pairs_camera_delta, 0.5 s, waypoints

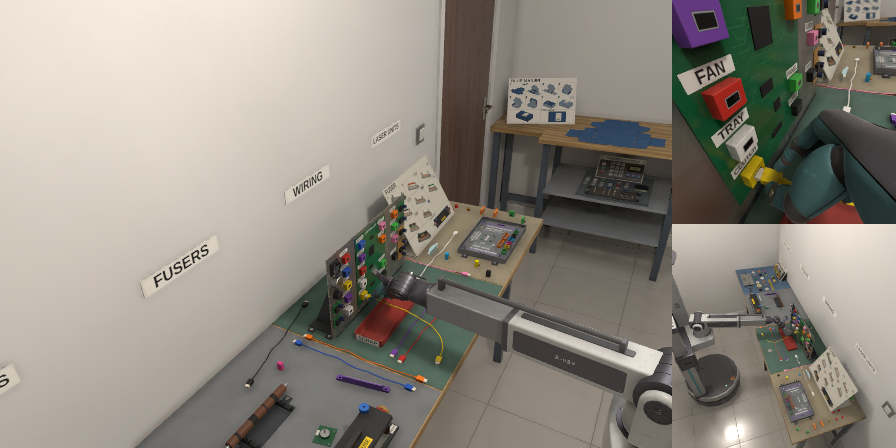R 127 242 1745, -57 57 60, 43 -42 80, 0, tips 16 30 122, 18 55 121, 7 33 70, -8 29 64, -17 31 57. Base. Camera 1964, -6 -88 -47

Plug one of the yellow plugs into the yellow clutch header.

position x=-1 y=+0 z=-2 rotation rx=-0.6 ry=+3.6 rz=+2.8 thumb thumb_x=+4 thumb_y=+20 thumb_z=-8 index index_x=+2 index_y=-19 index_z=-8 middle middle_x=+0 middle_y=+0 middle_z=+0 ring ring_x=-1 ring_y=+0 ring_z=+0 little little_x=+1 little_y=+0 little_z=+1 | base forward=+0 left=+0 turn_left=+0.0
